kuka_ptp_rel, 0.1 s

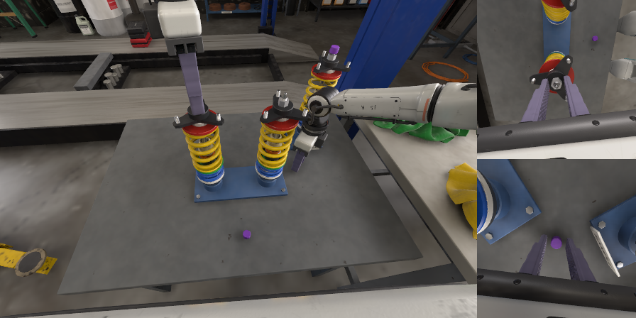R joints 87 34 -116 74 -84 64 -13, 538 -241 736, 0 0 -100, 79 -61 0, 38. L joints 115 17 -97 80 -66 96 -17, 476 60 1051, 0 0 -100, -98 -19 0, 30. Torso joints 322. Base. Head -3 52. Camera 145 -4 1284, 61 -4 -79, -6 -100 0

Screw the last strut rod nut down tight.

R: PTP_REL {A1 -0.01, A2 -0.03, A3 0.01, A4 -0.06, A5 0.03, A6 0.03, A7 -0.04}
L: PTP_REL {A1 0.83, A2 -0.25, A3 -1.31, A4 -0.22, A5 0.96, A6 -0.72, A7 10.40}
